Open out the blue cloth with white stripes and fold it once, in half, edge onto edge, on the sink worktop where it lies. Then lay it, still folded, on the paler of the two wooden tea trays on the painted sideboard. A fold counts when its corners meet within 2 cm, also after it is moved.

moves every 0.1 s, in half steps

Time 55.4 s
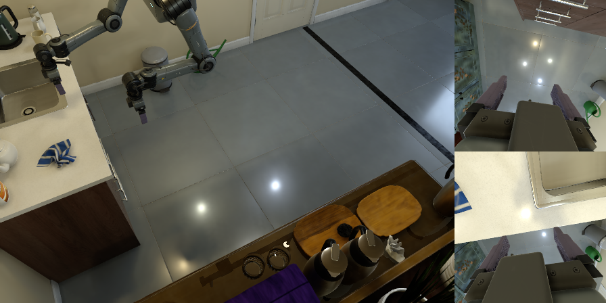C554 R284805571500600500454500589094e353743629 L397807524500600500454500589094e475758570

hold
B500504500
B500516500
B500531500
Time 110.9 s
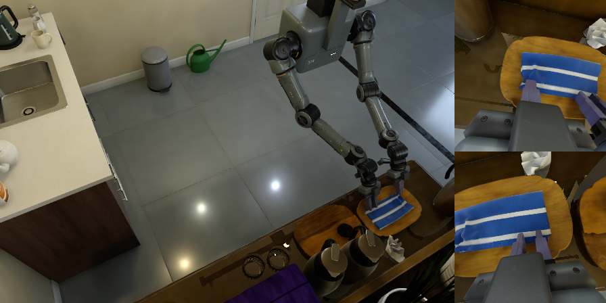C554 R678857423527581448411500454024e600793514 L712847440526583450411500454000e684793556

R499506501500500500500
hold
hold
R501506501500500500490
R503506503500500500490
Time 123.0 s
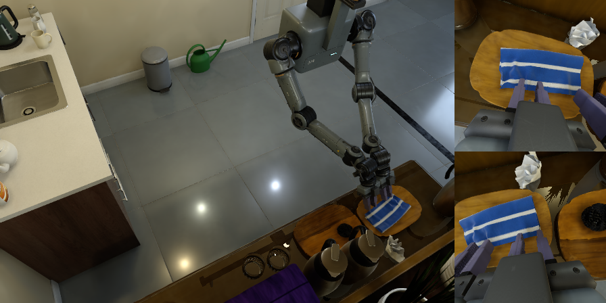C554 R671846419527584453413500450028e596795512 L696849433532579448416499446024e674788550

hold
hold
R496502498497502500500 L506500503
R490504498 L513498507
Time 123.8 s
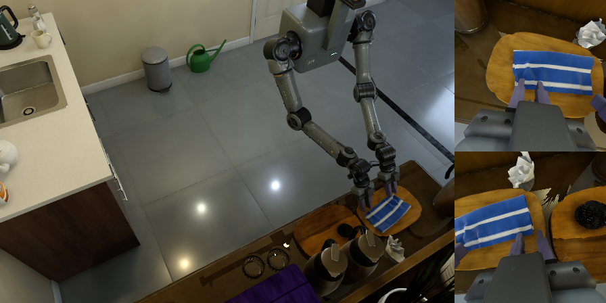C554 R665849418530580447413500451028e591799514 L704848439531580449414500448024e680794556

R470514495490500496500 L540496531
R476514495490500496500 L535496525503504500500
R483510497493500496500 L524498516
R489506497 L512498510
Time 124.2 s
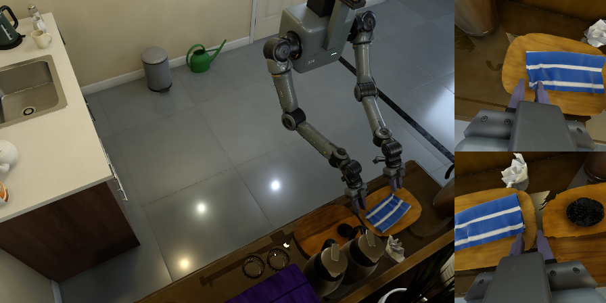C554 R660852417532576443413500451028e585803518 L710847444530581449413501450024e684798562

L506498506
hold
hold
hold
R496500498
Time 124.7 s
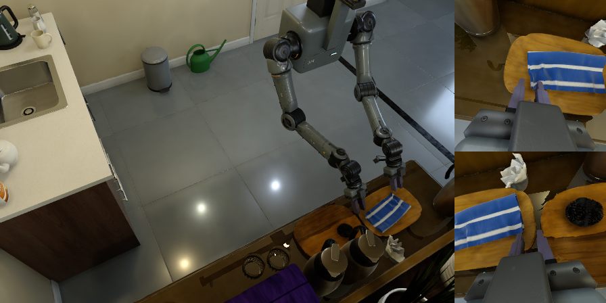C554 R660852417532576443413500451028e585803518 L711847445530581449413501450024e684798562

R490498496
R482498492
R476498490
R480500491
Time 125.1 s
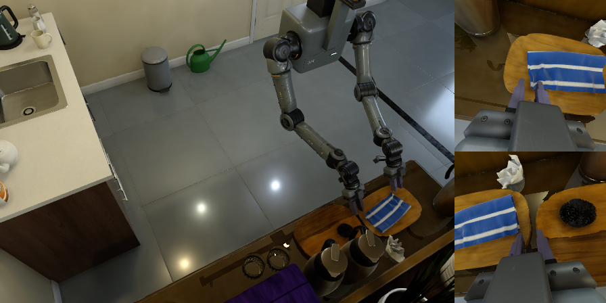C554 R657851415532576443413500451028e583804518 L711847445530581449413501450024e684798562

R489500494
R494500497
hold
hold
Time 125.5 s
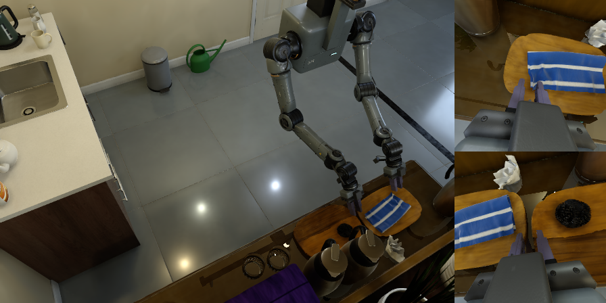C554 R655851414532576443413500451028e583804518 L711847445530581449413501450024e684798562

hold
L496504490504498504500
L489510480511494509500
L482514470517488512500
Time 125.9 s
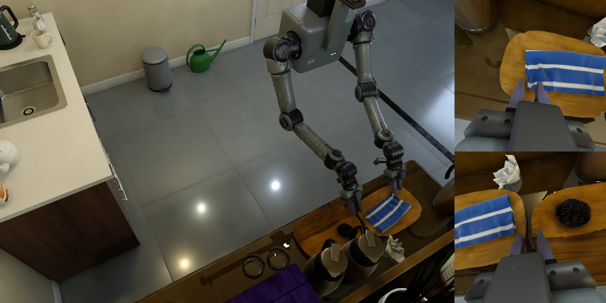C554 R655851415532576443413500451028e583804518 L709849442528585455415500447024e683795558

L478518468518486513500
L482520478514490509500
L490522490508496506500
L496522498
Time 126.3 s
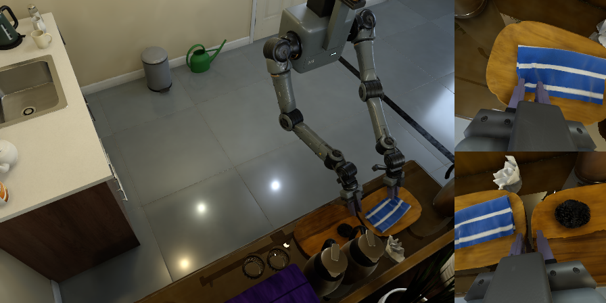C554 R655851414532576443413500451028e583804518 L706853437525590464418499442024e680780544

L496518498
L496514498
L497512500
L500510500
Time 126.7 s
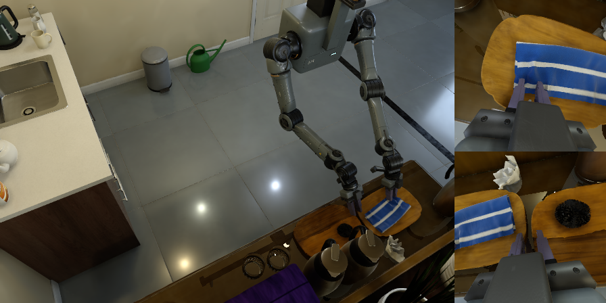C554 R655851414532576443413500451028e583804518 L705857437525590464418499442024e679776541

L500506500
hold
hold
hold
L499500501
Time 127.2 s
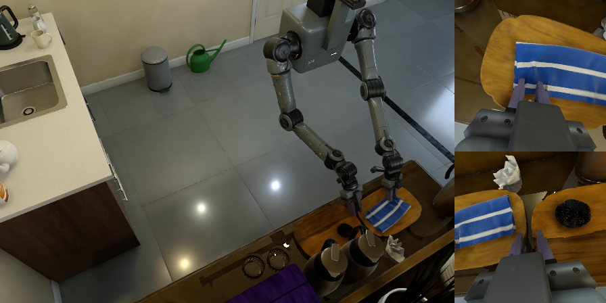C554 R655851414532576443413500451028e583804518 L705857437525590464418500442024e679775541

L500496503
L504486504
L507476507500502497500
L512468513497504497500
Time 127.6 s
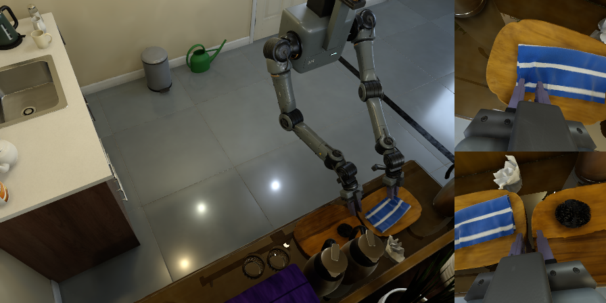C554 R655851414532576443413500451028e583804518 L706853438525590464418500443024e679781544

L517464517497506497500
L514470514497506497500
L510480507
L506490503
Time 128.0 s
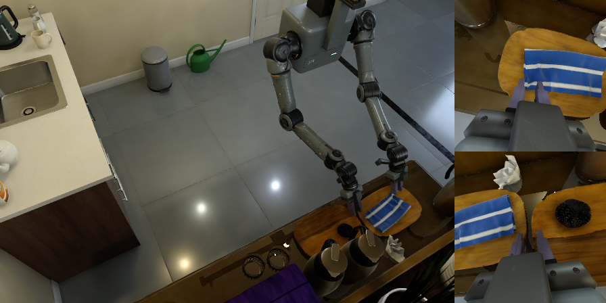C554 R655851415532576443413500451028e583804518 L709847441525589461416500446024e682789551

hold
hold
hold
R500490503 L500494506499502499500
R500480506501500501500 L503484511
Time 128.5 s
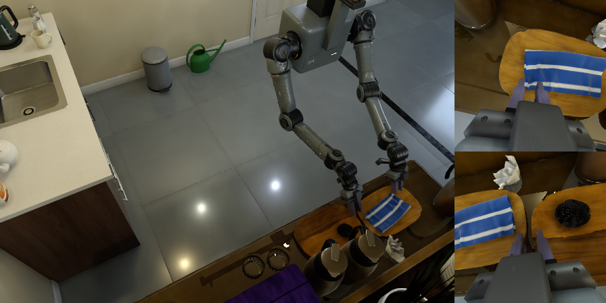C554 R655850415532575443413500451028e582804518 L709846442526588461416500446024e682790552

R501464513506502503500 L507472521499502499500
R502448517510502504500 L511460529497504500500
R501436527511502506500 L513450540497504500500
R499432537513502507500 L513444546497504497500
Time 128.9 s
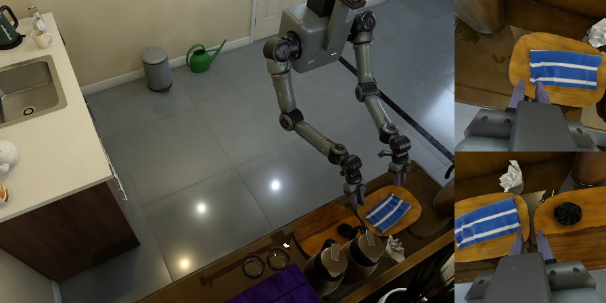C554 R655839419529580447412500452028e583804518 L711837448525587458414500448024e684797560

R498436538513502507500 L510448546497504497500
R499444534511502506500 L509454541499504499500
R499462525507502504500 L508466528
R500478517 L505480517500502500500
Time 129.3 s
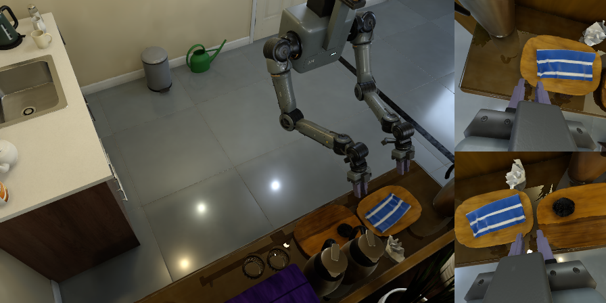C554 R655827426525585453411500454028e583804517 L713827457525586456413500451024e687801568

R498490507501500501500 L501492507
L500498503
R500500500
hold
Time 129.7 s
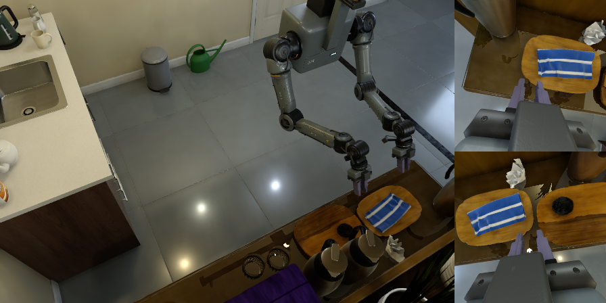C554 R655826427524585453411500454028e583804517 L713826458525586456413500451024e687802568

hold
hold
hold
hold
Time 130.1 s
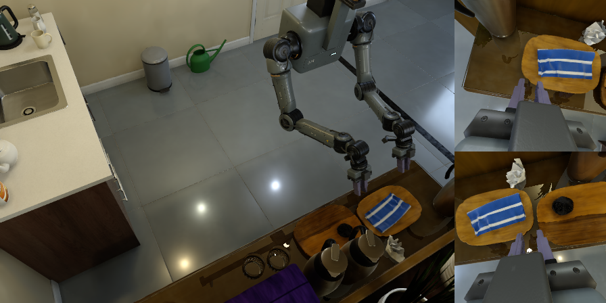C554 R655826427524585453411500454028e583804517 L713826458525586456413500451024e687802568

hold
hold
hold
hold
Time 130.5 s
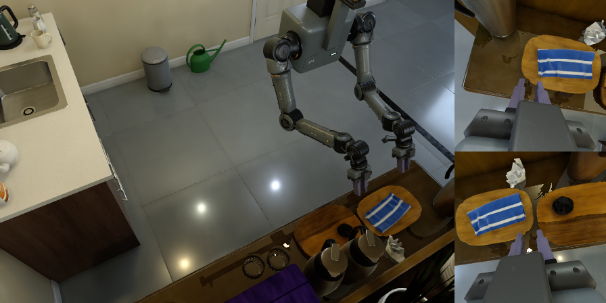C554 R655826427524585453411500454028e583804517 L713826458525586456413500451024e687802568

done
